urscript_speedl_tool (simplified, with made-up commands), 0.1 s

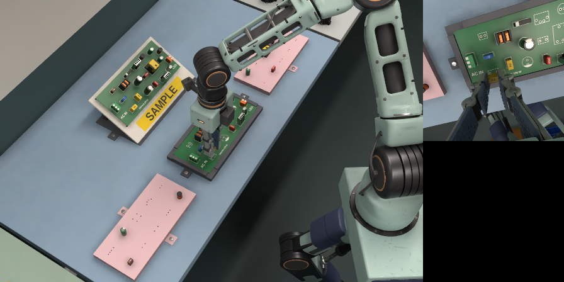R 2 1095 778, 0 100 0, 53 0 85, 17. Base. Camera 1158, 0 81 59, 100 0 0

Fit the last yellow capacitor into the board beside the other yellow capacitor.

speedl(in_tool([0.000, -0.001, 0.026, 0.00, 0.00, 0.00]), a=5)
rq_move(238)
set_base([0.000, 0.000, 0.00])
